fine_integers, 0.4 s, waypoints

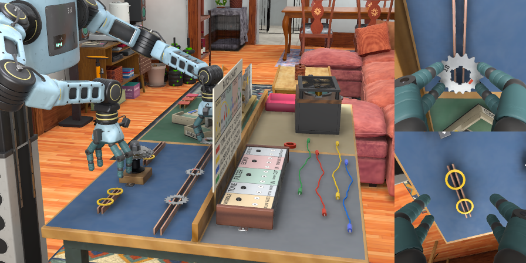R 319 -179 925, 0 1 -100, 95 -31 0, 87, tips 19 -52 131, 19 52 131, -19 52 131, -19 -52 131. L 507 297 883, 0 0 -100, -100 0 0, 48, tips 19 32 131, 19 -32 132, -19 -32 131, -19 33 131. Base. Camera 899 -1581 1482, -22 93 -29, 97 23 -1
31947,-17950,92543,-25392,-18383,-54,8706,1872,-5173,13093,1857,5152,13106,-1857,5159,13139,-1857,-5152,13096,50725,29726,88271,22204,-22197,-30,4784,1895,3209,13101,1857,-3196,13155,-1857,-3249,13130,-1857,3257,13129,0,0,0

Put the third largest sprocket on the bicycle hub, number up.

31776,-22328,87884,-22344,-22031,-12,8730,1873,-5241,13089,1857,5189,13101,-1857,5154,13136,-1857,-5120,13100,50726,29709,88293,22202,-22198,-31,3322,1866,1740,12753,1857,-994,12559,-1857,-1049,12531,-1857,1085,12628,0,3,-1
